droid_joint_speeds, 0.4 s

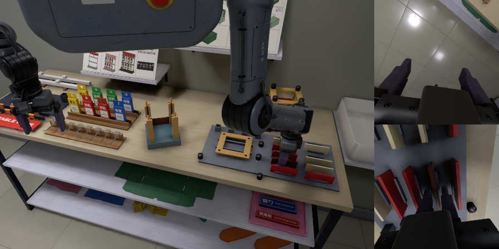R joints -20 -5 54 84 -32 -64 90, 128 -487 827, 0 0 -100, -92 40 0, 20. L joints 47 83 -104 139 -49 -43 130, 150 320 1050, 0 0 -100, 0 -100 0, 94. Torso joints 686. Base. Camera -544 -45 1555, 79 -9 -61, -12 -99 -1

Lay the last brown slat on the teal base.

[0.00, 0.00, 0.00, 0.00, 0.00, 0.00, 0.00, 1.00, 0.00, 0.00, 0.00, 0.00, 0.00, 0.00, 0.00, 0.00, 0.000, 0.000, 0.000, 0.000]
